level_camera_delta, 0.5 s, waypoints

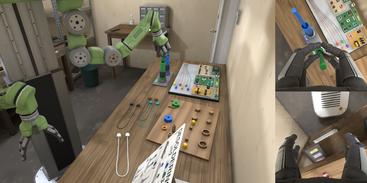R -414 586 556, 0 100 0, 78 0 63, 126, tips 18 -74 147, 18 74 147, -18 74 147, -18 -74 147. L 163 418 1163, 35 90 24, 63 -3 -78, 0, tips 19 7 146, 18 -7 146, -18 -10 146, -18 11 146. Base. Camera 1427, -1 51 86, 100 3 0

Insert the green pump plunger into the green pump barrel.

R500500500 L500504503500500499500t500499499i500503499m500505498r500495499 B500500500
